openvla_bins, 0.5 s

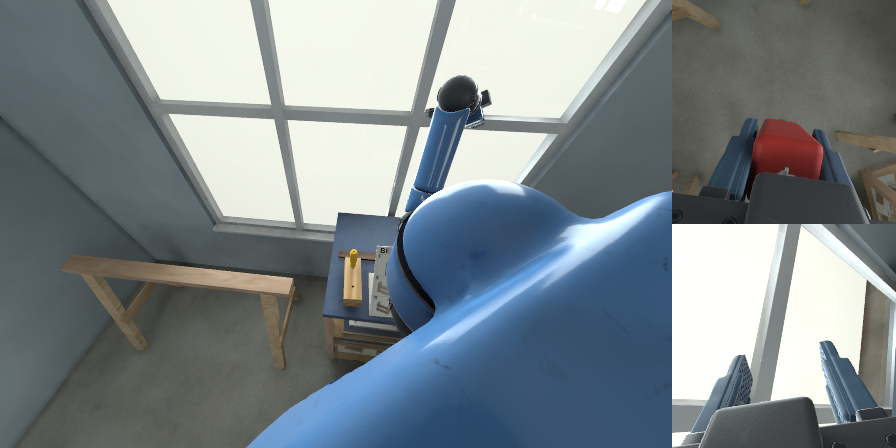R 412 -329 658, 65 -20 73, 24 97 5, 62. L -775 439 405, -30 48 83, 54 -63 56, 46. Base. Head -43 48. Camera 1759, 0 -66 -75

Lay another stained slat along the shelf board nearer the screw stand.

95 161 211 101 107 147 168 128 128 128 128 128 128 98 128 128 128 128 128
